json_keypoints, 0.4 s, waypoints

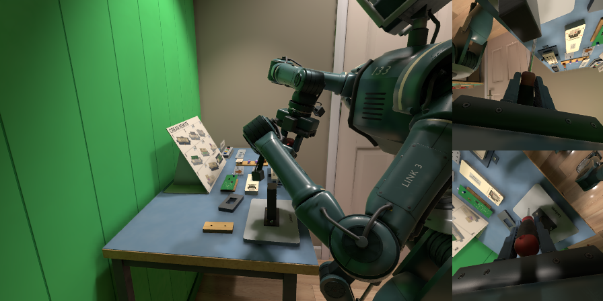R 331 4 190, 27 -11 -96, -81 51 -28, 33. L 341 3 157, -26 -75 -60, 82 -50 27, 26. Base. Camera 349 712 381, 22 -94 -25, -98 -21 -4
{"right": {"points": [299.2, 17.1, 304.6, 352.8, -9.4, 197.3, 309.9, 17.8, 182.2]}, "left": {"points": [372.3, 93.6, 229.1, 359.6, -8.6, 163.2, 321.5, 14.7, 150.8]}, "base": [0.0, 0.0, 0.000]}

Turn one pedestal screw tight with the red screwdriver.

{"right": {"points": [299.1, 17.1, 304.8, 350.0, -7.7, 196.4, 312.3, 16.3, 183.2]}, "left": {"points": [371.9, 92.8, 229.0, 368.2, -14.9, 166.2, 312.0, 19.3, 147.8]}, "base": [0.1, -0.1, 0.000]}
